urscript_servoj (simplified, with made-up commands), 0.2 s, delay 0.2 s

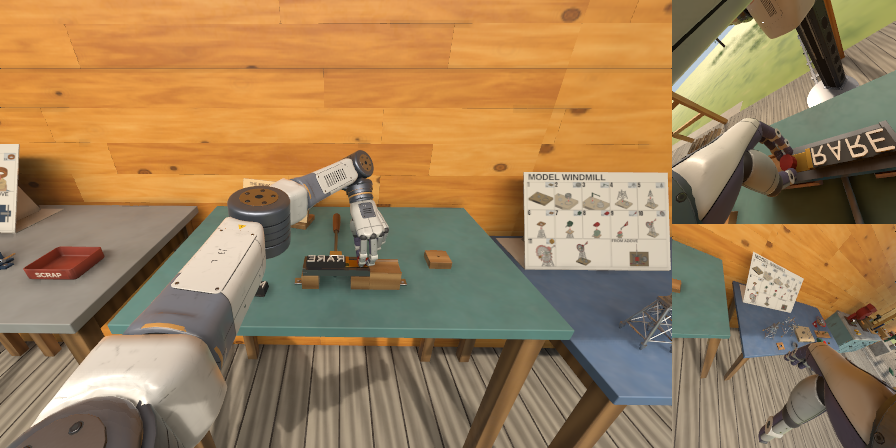R joints 118 45 -77 98 -95 98 -128, 537 -198 332, 0 0 -100, 100 0 0, 96, tips 15 -12 123, 21 106 124, 4 106 125, -13 107 122, -28 104 102. L joints 96 41 -98 34 128 -112 -121, 590 405 77, 1 -1 -100, 51 86 -1, 17, tips 15 -31 124, 24 -63 125, 5 -63 125, -10 -43 56, -22 -42 51. Torso joints 591. Head 42 28. Camera 117 62 481, 65 59 -47, 67 -74 0
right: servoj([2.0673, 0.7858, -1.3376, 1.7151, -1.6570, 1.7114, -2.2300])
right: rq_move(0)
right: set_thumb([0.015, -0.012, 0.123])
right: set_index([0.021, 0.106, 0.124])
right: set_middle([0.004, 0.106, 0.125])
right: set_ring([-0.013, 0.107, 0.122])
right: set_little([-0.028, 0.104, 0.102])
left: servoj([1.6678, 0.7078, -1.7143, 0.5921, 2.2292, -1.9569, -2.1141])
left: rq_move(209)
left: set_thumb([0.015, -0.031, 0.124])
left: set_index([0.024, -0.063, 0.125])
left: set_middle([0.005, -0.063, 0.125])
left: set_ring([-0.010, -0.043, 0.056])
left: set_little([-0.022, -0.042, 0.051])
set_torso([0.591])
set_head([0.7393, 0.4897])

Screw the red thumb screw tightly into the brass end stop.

right: servoj([2.0644, 0.7888, -1.3382, 1.7219, -1.6584, 1.7092, -2.2262])
left: servoj([1.6819, 0.8615, -1.7008, 0.8182, 2.2896, -1.7248, -1.7507])
left: rq_move(195)
left: set_thumb([0.015, -0.027, 0.125])
left: set_index([0.024, -0.067, 0.125])
left: set_middle([0.005, -0.066, 0.125])
set_torso([0.593])
